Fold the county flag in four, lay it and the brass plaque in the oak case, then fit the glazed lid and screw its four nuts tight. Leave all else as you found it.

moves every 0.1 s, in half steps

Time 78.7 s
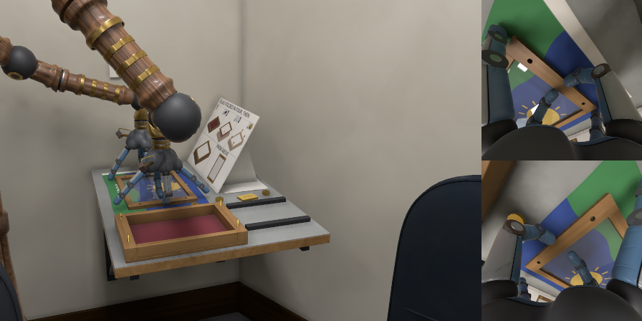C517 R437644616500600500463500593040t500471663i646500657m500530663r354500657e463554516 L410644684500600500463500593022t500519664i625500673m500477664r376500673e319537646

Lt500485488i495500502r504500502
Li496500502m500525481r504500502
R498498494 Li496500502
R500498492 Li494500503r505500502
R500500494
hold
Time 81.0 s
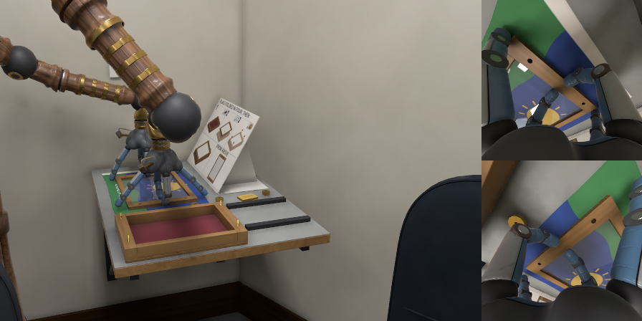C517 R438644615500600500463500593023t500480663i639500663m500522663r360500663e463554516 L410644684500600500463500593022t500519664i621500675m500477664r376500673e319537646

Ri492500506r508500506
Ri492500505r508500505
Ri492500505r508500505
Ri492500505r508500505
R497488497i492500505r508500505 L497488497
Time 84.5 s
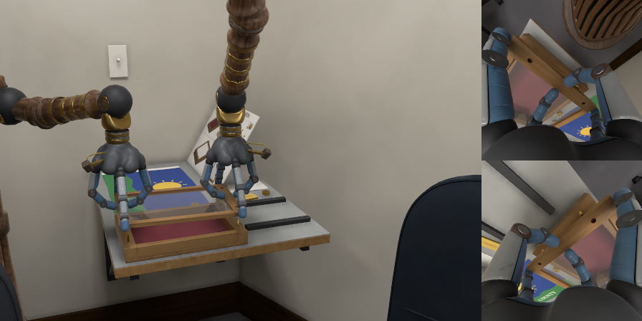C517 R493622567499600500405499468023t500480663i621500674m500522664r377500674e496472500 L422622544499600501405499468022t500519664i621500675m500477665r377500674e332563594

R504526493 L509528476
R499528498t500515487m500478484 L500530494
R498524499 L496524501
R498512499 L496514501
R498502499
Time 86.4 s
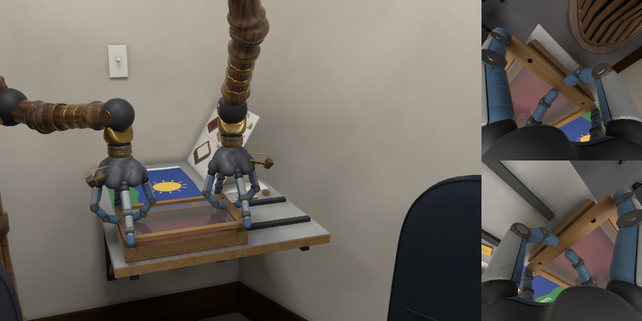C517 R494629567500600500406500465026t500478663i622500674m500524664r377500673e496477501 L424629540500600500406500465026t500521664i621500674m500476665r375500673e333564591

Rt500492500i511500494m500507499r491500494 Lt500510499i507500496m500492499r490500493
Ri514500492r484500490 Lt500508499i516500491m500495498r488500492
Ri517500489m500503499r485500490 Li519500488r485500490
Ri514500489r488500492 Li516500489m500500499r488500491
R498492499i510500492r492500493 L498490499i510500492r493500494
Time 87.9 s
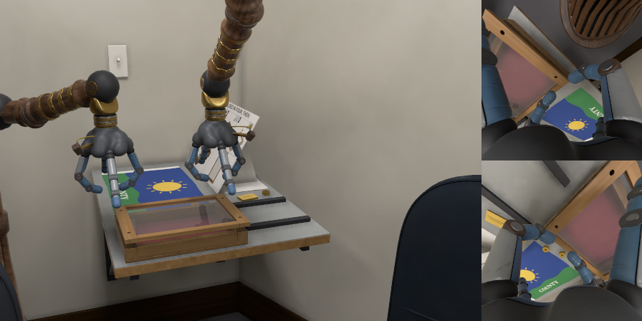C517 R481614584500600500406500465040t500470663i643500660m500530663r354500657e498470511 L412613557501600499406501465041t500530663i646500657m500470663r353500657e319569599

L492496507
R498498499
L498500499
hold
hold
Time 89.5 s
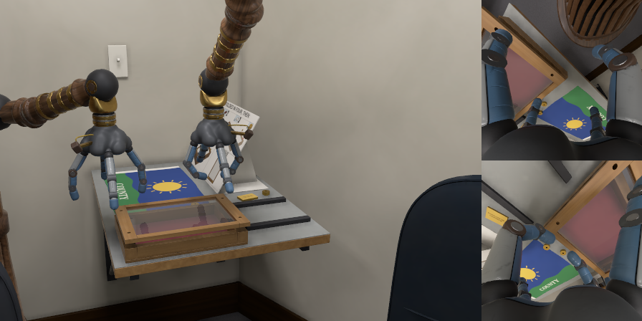C517 R480613585500600500406500465040t500470663i643500660m500530663r354500657e499470512 L411613559500600500406500465155t500588683i619500675m500413683r381500675e318569599

Lm500485496
hold
Lt500503499
hold
Lt500500501
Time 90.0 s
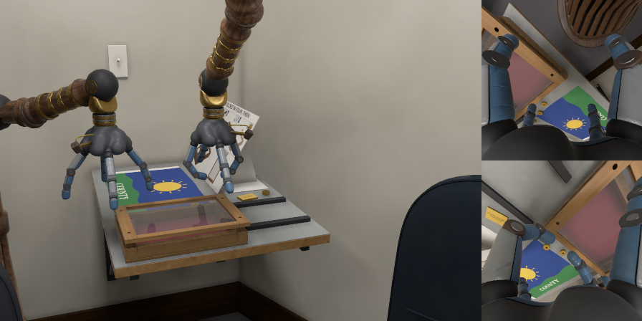C517 R480613585500600500406500465040t500470663i643500660m500530663r354500657e499470512 L411613559500600500406500465195t500611678i610500679m500391679r390500679e318569599

Rt500495504i501500499m500505505r503500503 Lt500499500
Rt500478513i491500506m500523514r513500510 Lt500499500
Rt500447519i482500512m500550519r525500517
Rt500433512i476500514m500568512r531500518
Rt500445502i483500509m500553503r525500512
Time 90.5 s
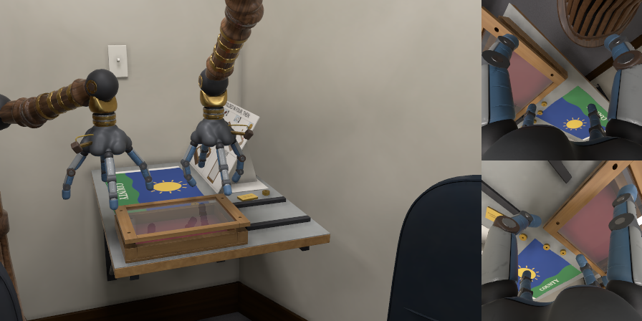C517 R480613585500600500406500465108t500434681i628500672m500562681r370500670e499470512 L411613559500600500406500465195t500610679i610500679m500391679r390500679e318569599

Rt500469496m500534496
Ri492500502m500515496
Rt500496499m500508498
hold
hold
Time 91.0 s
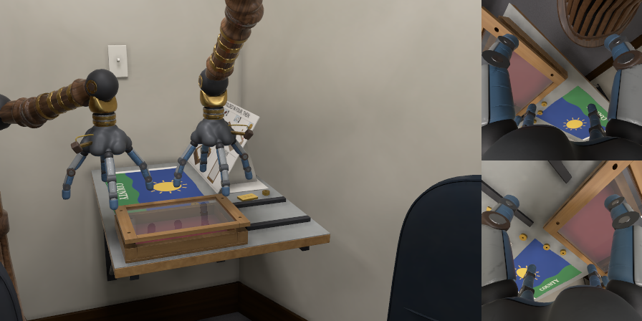C517 R480613585500600500406500465195t500390679i610500679m500610679r390500678e499470512 L411613559500600500406500465195t500610679i610500679m500391679r390500679e318569599

Rt500503500i499500500m500498500r502500501 L485498526500512500500t500498500i498500500m500501500r502500500
Rt500509500i493500500m500492501r508500501 L472500552500526500500t500493500i493500500m500507500r507500500
Rt500512500i488500500m500488500r513500500 L464500567499534498500t500488500i487500500m500512500r512500500
Rt500510500m500488500r512500500 L463500572500536500500t500489500i488500500m500512500r511500500
Rt500507499i490500499m500490499r510500499 L462502574501536502500t500491500i488500500m500511500r511500500e461500537
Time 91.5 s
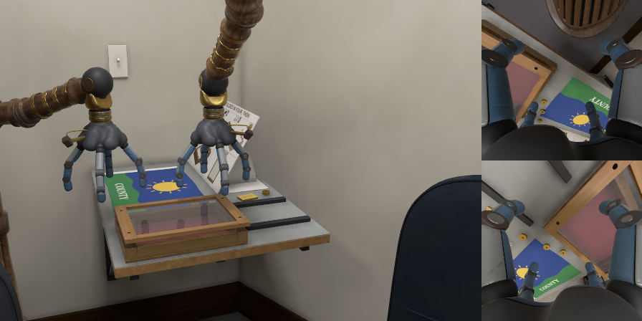C517 R480613585500600500406500465177t500402679i599500679m500598679r402500679e499470512 L404613572501600500401501488177t500598679i598500679m500402679r401500679e308571605

Rt500505500i490500500m500489500r511500500 L462502574501536502500t500494500i488500500m500511500r511500500e462498541
R499498498t500505500i489500500m500489500r512500500 L462500574501536502500t500495500i488500500m500511500r511500500e462496539
Rt500506500i488500500m500488500r512500500 L462500574502536501500t500495500i488500500m500511500r511500500e462494539
Rt500507500i489500500m500488500r512500500 L462502574502536501500t500493500i488500500m500512500r511500500e462490541
Rt500508500i489500500m500488500r512500500 L464502574501536502500t500492500i488500500m500512500r511500500e463486545
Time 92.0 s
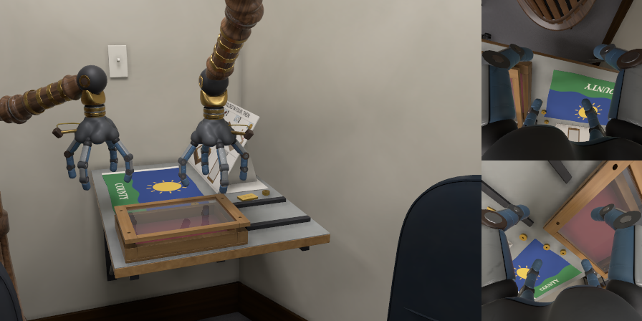C517 R480613585500600500406500465151t500411679i583500679m500581679r419500679e499470512 L395614593501600500403501523151t500589679i581500679m500418679r417500679e295571614

Rt500508500i489500500m500488500r512500500 L467504577501532502500t500491500i488500500m500512500r511500500
R495498504t500509500i489500500m500488500r512500500 L472508580501526502500t500491500i488500500m500512500r512500500
R482500522t500509500i488500500m500488500r512500500 L477514589501514502500t500491500i488500500m500512500r512500500
R467504543t500510500i488500500m500488500r512500500 L482518593t500491500i488500500m500512500r512500500
R454506562t500509500i488500500m500488500r512500500 L485516582t500491500i488500500m500512500r512500500
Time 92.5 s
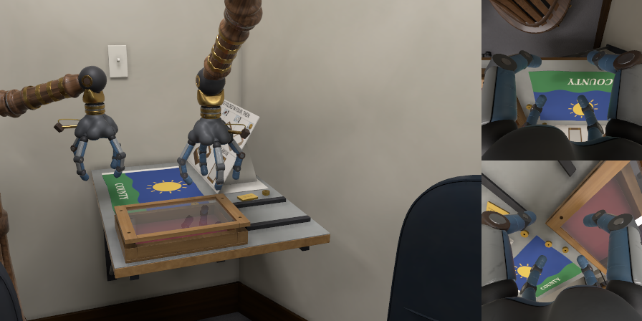C517 R477614590500600500406500465119t500425679i566500679m500564679r436500679e499473516 L388618616500600500409500542119t500575679i563500679m500436679r434500679e286567624

R446506571t500511500i488500500m500488500r512500500 L489512560t500489500i488500500m500512500r512500500
R449506566t500512500i488500500m500488500r512500500 L493506531t500488500i488500500m500512500r512500500
R456506555502500499500t500512500i487500500m500488500r512500500 Lt500488500i488500500m500512500r513500500
R468508539t500512500i487500500m500488500r512500500 L498498499t500488500i488500500m500512500r513500500
R480510523t500512500i487500500m500488500r512500500 Lt500488500i488500500m500513500r513500500
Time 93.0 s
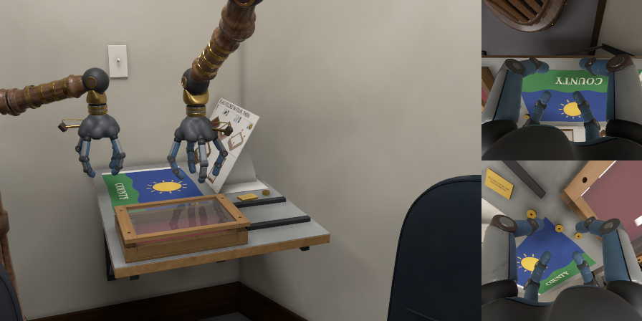C517 R466616606500600500406500465084t500442679i548500679m500546679r454500679e500481531 L387619625500600500409500541084t500557679i546500679m500453679r452500679e284566627

R488512514t500512500i487500500m500487500r512500500 Lt500488500i488500500m500513500r513500500
R492512509t500512500i487500500m500487500r512500500 Lt500488500i488500500m500513500r513500500
R493512504t500512500i488500500m500493500r507500500 Lt500488500i494500500m500506500r506500500
R494510502t500513500i493500500m500494500r506500500 Lt500488500i495500500m500506500r506500500
R496510499t500513500i496500500m500496500r504500500 Lt500488500
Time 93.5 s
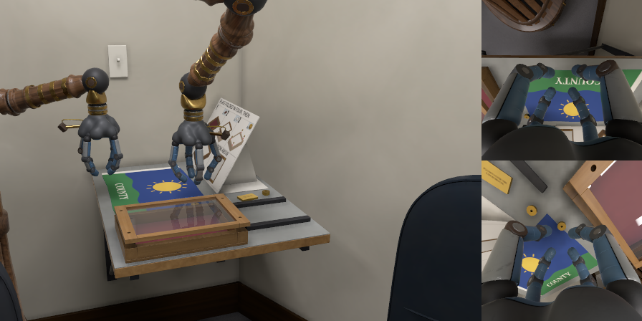C517 R464620609500600500406500465053t500460679i532500680m500532679r467500679e500485534 L387619625500600500409500541053t500540679i532500679m500467679r466500679e284566627

R498510499t500502499i494500498m500494498r506500498 Lt500496498i490500496m500510496r510500496
R498510499t500508496i485500493m500485493r516500493 Lt500499500i499500500m500501500r502500500
R498510499t500501499i499500499m500499499r501500499 Lt500498500i497500499m500503499r503500499
R498510499t500508498i494500497m500493497r507500497 Lt500490497i490500496m500510496r510500496
R499508498t500511496i489500494m500489494r511500494 Lt500499501i502500501m500498501r498500501
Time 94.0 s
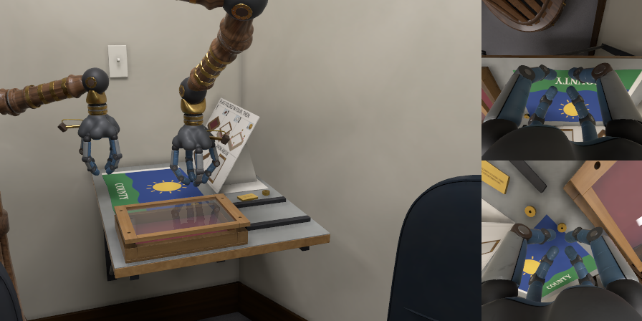C517 R464623609500600500406500465033t500471677i523500676m500523676r477500676e500488535 L387619625500600500409500541036t500530678i526500677m500475678r474500678e284566627

R498506499t500514493i482500490m500482490r518500490 Lt500500501r496500501
R497506497t500496503i509500504m500509504r491500504e497520490
R498506499m500516508r484500508e495528485
R498504499t500490506e495528485
R499502498e496520493
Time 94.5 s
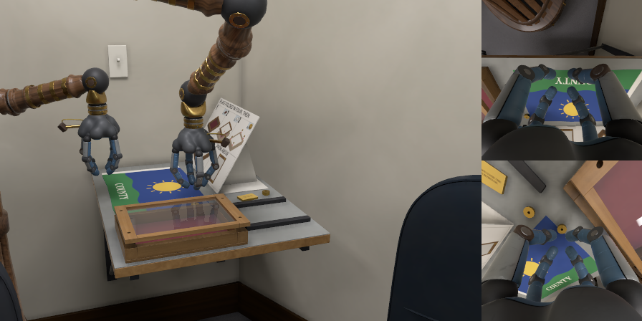C517 R464625609500600500406500465035t500472678i526500678m500526678r473500678e499493532 L387619625500600500409500541039t500530679i529500679m500471679r470500679e284566627

R498504499
hold
R498502499
hold
R498500499
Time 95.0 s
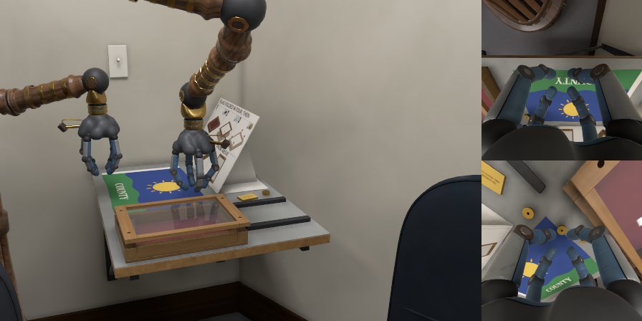C517 R464627609500600500406500465038t500471679i528500679m500529679r471500679e498494532 L387619625500600500409500541039t500530679i529500679m500471679r470500679e284566627

R498500499
hold
hold
hold
R498520499
R498542499
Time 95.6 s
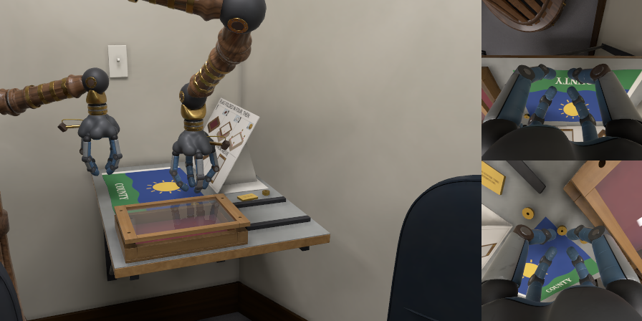C517 R464629609500600500406500465038t500471679i528500679m500529679r471500679e498496532 L387619625500600500409500541039t500530679i529500679m500471679r470500679e284566627

R498546499
R499540498499500498500
R497530497
R498520499
R499516498e493522498
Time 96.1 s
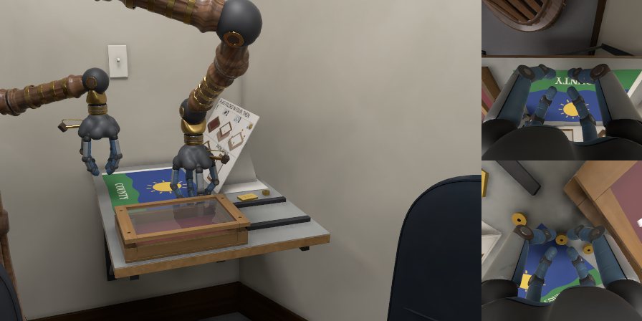C517 R464639609500600500406500465038t500471679i528500679m500529679r471500679e496503534 L387619625500600500409500541039t500530679i529500679m500471679r470500679e284566627

R498514499e491528490
R496508499
hold
hold
hold
Rt500505500i496500500m500495500r505500500
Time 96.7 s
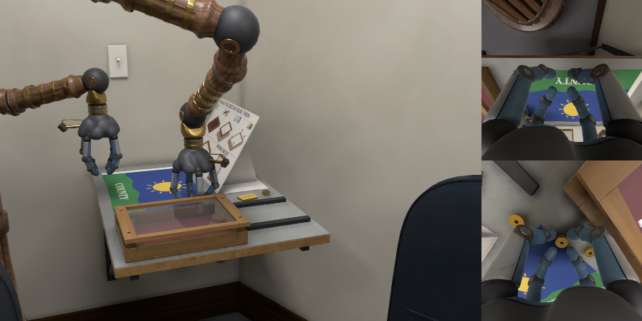C517 R464641609500600500406500465038t500471679i528500679m500529679r471500679e495507533 L387619625500600500409500541039t500530679i529500679m500471679r470500679e284566627

hold
Rt500505500i495500500m500495500r505500500
Rt500505500i495500500m500495500r505500500
Rt500505500i495500500m500495500r505500500
Rt500505500i495500500m500495500r505500500
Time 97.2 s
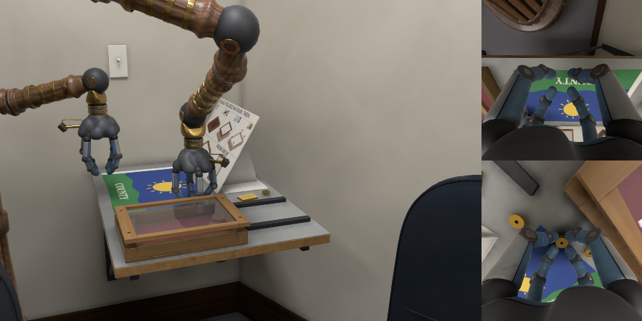C517 R464641609500600500406500465025t500478679i522500679m500522679r478500679e495507532 L387619625500600500409500541039t500530679i529500679m500471679r470500679e284566627

Rt500501499i499500499m500499499r501500499
Rt500509495i488500493m500487493r512500493
Rt500517490i476500485m500476485r523500485
Rt500522486i469500480m500468479r531500480
Rt500521487m499470480r529499481
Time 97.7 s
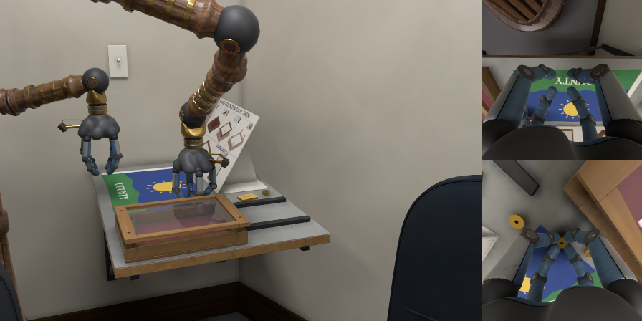C517 R464641609500600500406500465018t500481678i519499677m500519678r483500676e495507533 L387619625500600500409500541039t500530679i529500679m500471679r470500679e284566627

Rt500519489i473501483m500472482r525500484
Rt500513492m499478485
Rm499477484r523500484
Rt500514491i475501483r524500484
R499498498
R499488498
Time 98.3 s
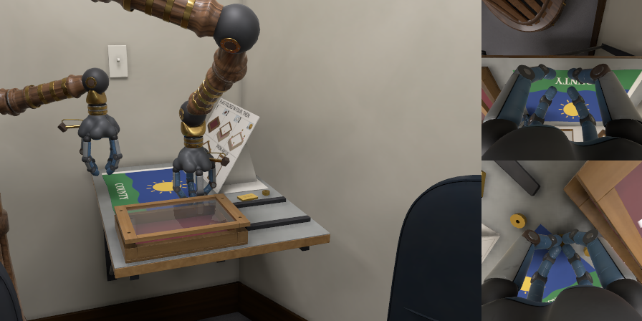C517 R464640609500600500406500465009t500486675i516498676m501514675r485500676e495506532 L387620625500600500409500541039t500530679i529500679m500471679r470500679e284566627

R498476499
R496468499
R497454497
R497434497
R507426488
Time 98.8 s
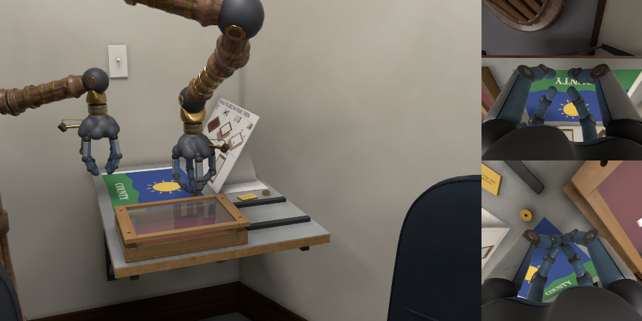C517 R464628608501600500406501465009t500486675i516498676m501514675r485500676e497499530 L387619625500600500409500541039t500530679i529500679m500471679r470500679e284566627

R522428468
R539448442
R552474424
R563494418
R573502423
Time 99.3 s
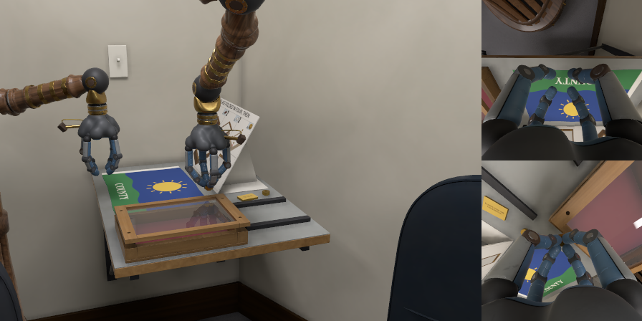C517 R478619591500600500406500465009t500486675i516498676m500515676r485500676e498485513 L387619625500600500409500541039t500530679i529500679m500471679r470500679e284566627

R582504452
R591506491
R594510526 L498500501
R592512543
R580518543
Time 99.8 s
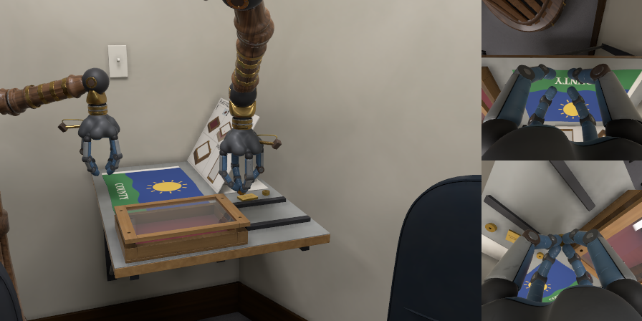C517 R503622593500600500406500465009t500486676i517498676m500515676r485499676e498483513 L387620625500600500409500541039t500530679i529500679m500471679r470500679e284566627

R557532531
R534548515
R512558505e490566509
R500558500e485574498
R495550497
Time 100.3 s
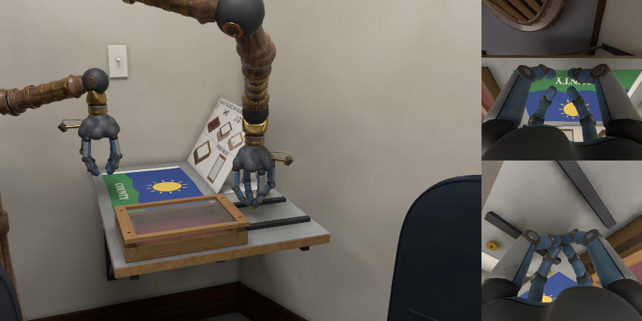C517 R510635596499600500406499465009t500486676i517498676m500515676r485499676e497497518 L387620625500600500409500541039t500530679i529500679m500471679r470500679e284566627

R498538499
R498528499
R496516499
hold
hold
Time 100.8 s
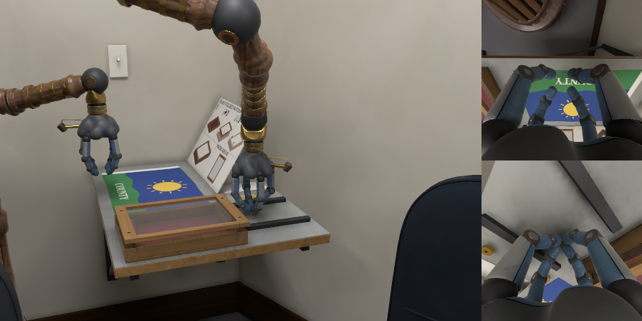C517 R510640596501600500406501465009t500486675i517498676m500515676r485500676e496501519 L387619625500600500409500541039t500530679i529500679m500471679r470500679e284566627

hold
R500500500
hold
hold
hold
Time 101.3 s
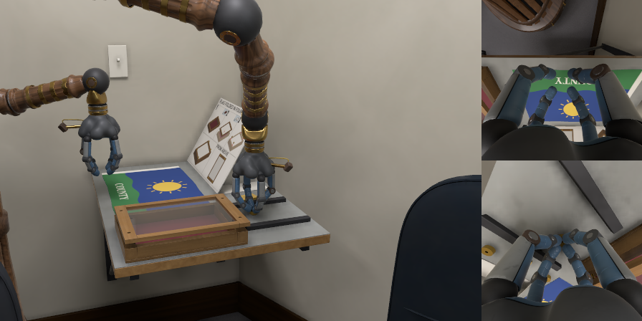C517 R510640597500600500406500465009t500486675i517498676m500515676r485500676e496501519 L387620625500600500409500541039t500530679i529500679m500471679r470500679e284566627

R498496499
hold
hold
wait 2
Rt500512492i478502485m500479486r521500486
Rt500501497i491502493m500492494r508500494
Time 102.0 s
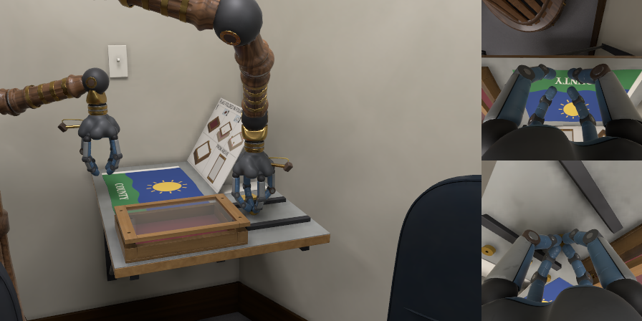C517 R510640597500600500406500465009t500486675i517498676m500515676r485500676e496501519 L387619625500600500409500541039t500530679i529500679m500471679r470500679e284566627

R498498499t500489502i506502501m500508501r492500501
Rt500485504i512502503m500514503r486500503
Rt500485505i514502504m500517505r484501504
Rt500493502i509500503m500510503r490501503
Rr497500501
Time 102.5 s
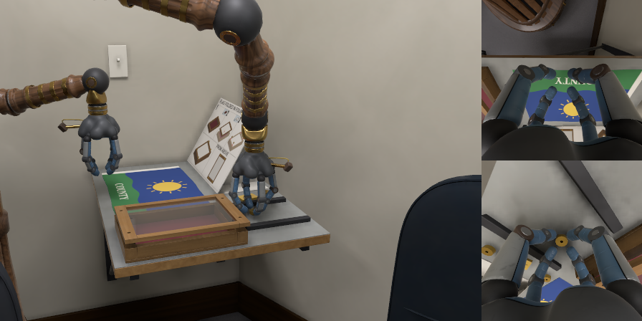C517 R510640597500600500406500465039t500471679i529500679m500529679r471500679e496501519 L387619625500600500409500541039t500530679i529500679m500471679r470500679e284566627

hold
R498490499m500499500r501500500
R495478497
R493462498
R496444499
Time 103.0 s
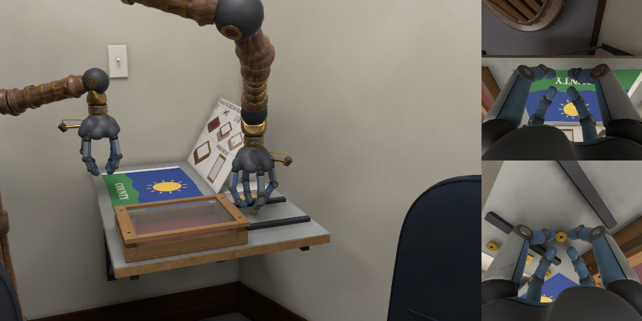C517 R510634597501600500406501465038t500471679i529500679m500529679r471500679e496498517 L387620625500600500409500541039t500530679i529500679m500471679r470500679e284566627

R486430496
R467422489e507444475
R442434480e504450472
R418460473e498474473
R407478468e496486472
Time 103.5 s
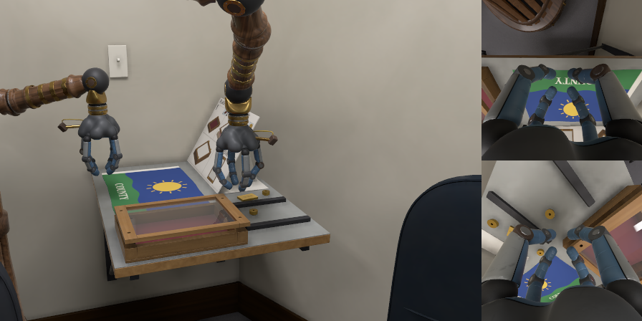C517 R498619593501600500406501465038t500471679i529500679m500529679r471500679e497486509 L387619625500600500409500541039t500530679i529500679m500471679r470500679e284566627

R405486468
R416488471
R435488478
R458492486
R479496494
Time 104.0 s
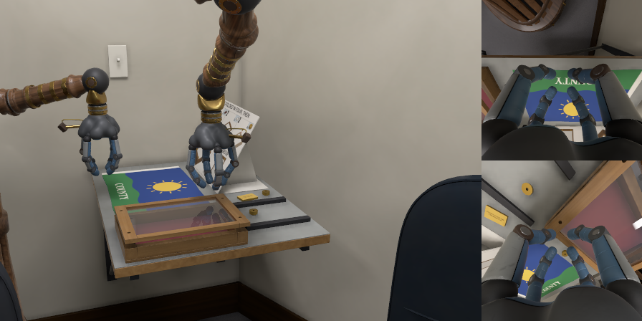C517 R479616587501600500406501465038t500471679i529500679m500529679r471500679e496485504 L387619625500600500409500541039t500530679i529500679m500471679r470500679e284566627

hold
R498498499
hold
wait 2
R497500497
hold
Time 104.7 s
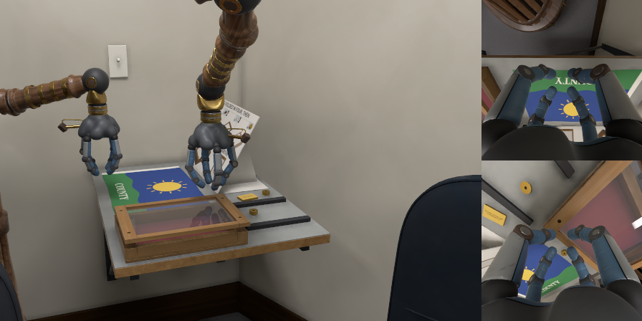C517 R479616587500600500406500465038t500471679i529500679m500529679r471500679e496485504 L387619625500600500409500541039t500530679i529500679m500471679r470500679e284566627

hold
hold
R478496504500514500500 L500492473
R460496512500530500500 L505486446
R452496515502536499500 L506482429500502500500
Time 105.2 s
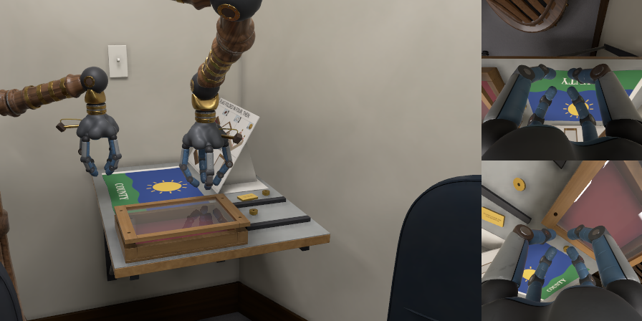C517 R474616588500600500403500476038t500471679i529500679m500529679r471500679e495488503 L388618619500600500409500541039t500530679i529500679m500471679r470500679e285567625

R454496514500536500500 L504484436
R452498515500536500500 L497498490
R451498517500536500500 L491512553
R453496518500534500500 L489516572
R453496516500534500500 L492512555
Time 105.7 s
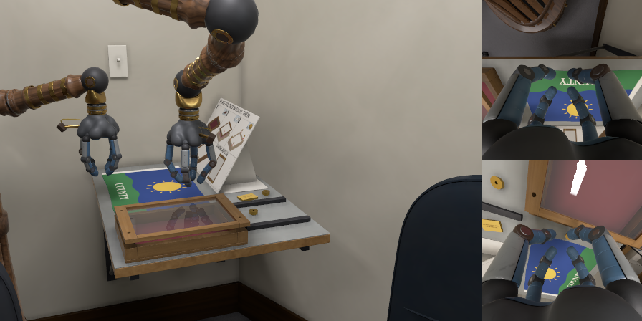C517 R462616592500600500401500510038t500471679i529500679m500529679r471500679e493500504 L388619621500600500409500542039t500530679i529500679m500471679r470500679e285567625

R452498515500536500500 L494506527
R455500511500536500500
R463504509500530500500
R469510507500524500500
R479516506500514500500
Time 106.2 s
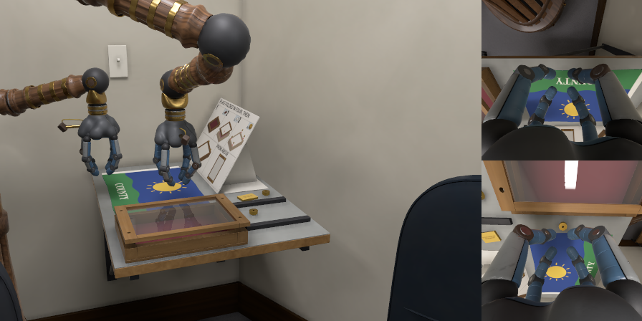C517 R451618596500600500409500541038t500471679i529500679m500529679r471500679e490512505 L387619624500600500409500542039t500530679i529500679m500471679r470500679e284567626

R489518503
R494520500
R496520499
R498520499
R498518499
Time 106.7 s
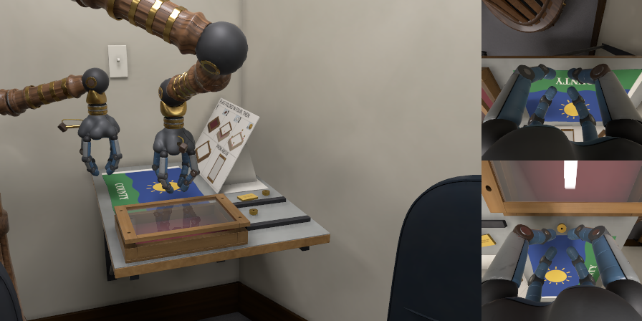C517 R451623597500600500409500541038t500471679i529500679m500529679r471500679e488516507 L387619624500600500409500542039t500530679i529500679m500471679r470500679e284567626

R498518499
R498518499
R498510499
R498502499
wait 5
L499498498
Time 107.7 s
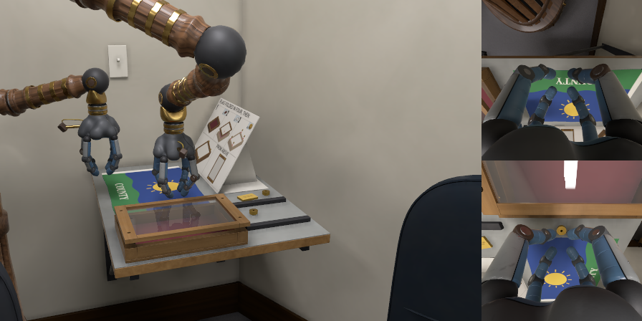C517 R450627597500600500409500541038t500471679i529500679m500529679r471500679e487518507 L387619624500600500409500542039t500530679i529500679m500471679r470500679e284567626

hold
hold
hold
R499520498
R499542498499502498500
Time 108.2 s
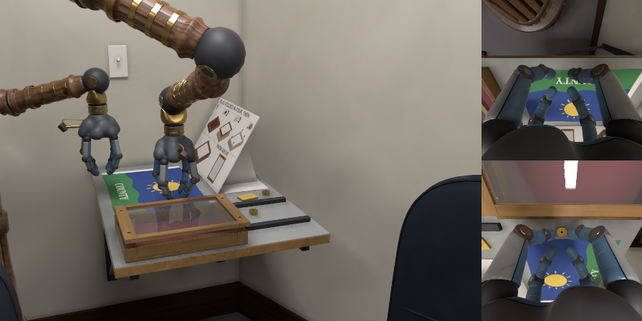C517 R451630596500600500409500541038t500471679i529500679m500529679r471500679e487518507 L387619624500600500409500542039t500530679i529500679m500471679r470500679e285567626

R498546499
R498540501
R499530498
R497520497
R498516499
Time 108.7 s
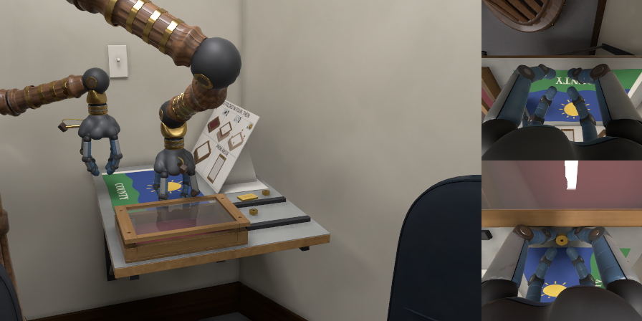C517 R451639597500600499409500542038t500471679i527501679m500529679r471500679e485524509 L388619624500600500409500542039t500530679i529500679m500471679r470500679e285567626

R498516499
R499510498
R501504496502500499500
Ri503497501
R499500496i504497501
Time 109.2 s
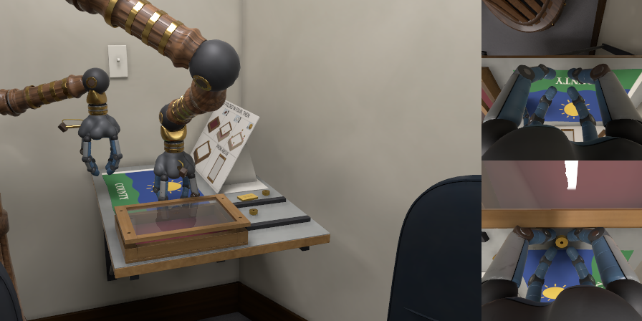C517 R450641597500600499409500542038t500471679i527502678m500529679r471500679e484525510 L388619624500600500409500542039t500530679i529500679m500471679r470500679e285567626

Ri504496501
Rt500503500i499497501m500497500r503500500
Rt500505500i497498501m500495500r505500500
Ri496499500m500495500r505500500
Rt500505500i495499500m500495500r505500500
Rt500505500i495499500m500495500r505500500
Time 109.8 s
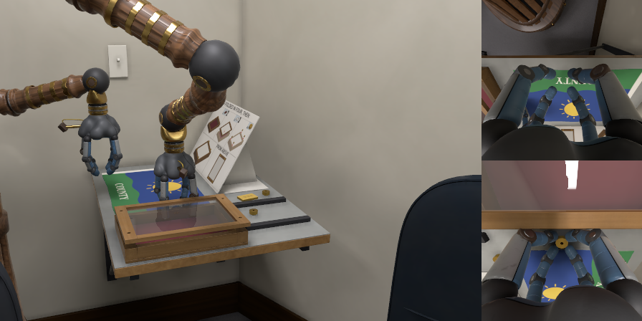C517 R451641596500600500409500542027t500477679i522500679m500523679r477500679e484525510 L388619624500600500409500542039t500530679i529500679m500471679r470500679e285567626

Rt500505500i495499500m500495500r506500500
Rt500505500i497500500m500497500r506500500
Rt500504497i493500496m500493496r507500496
Rt500512493i481500489m500481489r519500489
Rt500519488i470500481m500471481r529500481
Rt500521487i469500479m500469480r531500479
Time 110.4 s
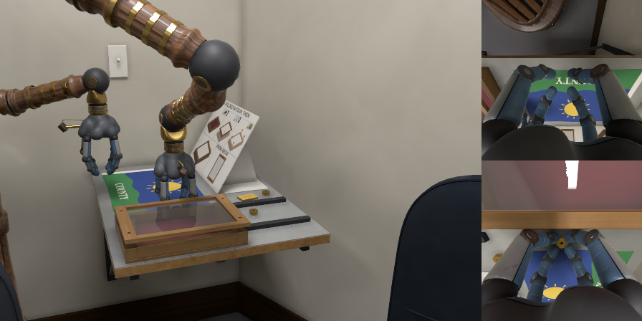C517 R451641596500600500409500542020t500481678i519500679m500520678r480500679e484525509 L388619624500600500409500542039t500530679i529500679m500471679r470500679e285567626

hold
Rt500518489i471500481m500473482r528500481
Ri476501484m500478485r524500484
Ri475501483m500477484r525500483
R499504498
R499494498e497504497
